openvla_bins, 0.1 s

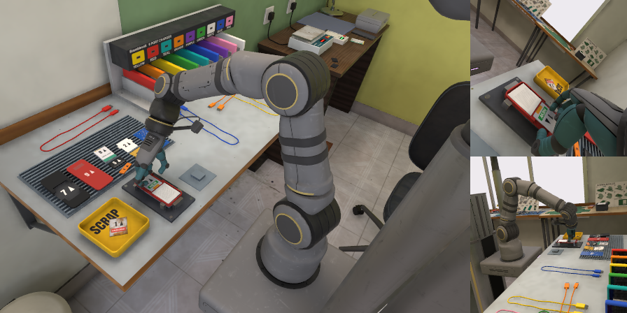R -194 55 739, -2 77 63, -56 51 -65, 24, tips 14 14 90, 14 64 91, 5 37 61. Base. Camera 586, 11 -73 -67

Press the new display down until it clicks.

128 129 129 128 128 128 73 128 128 128 128 128 128 128 128 128 128 128 128
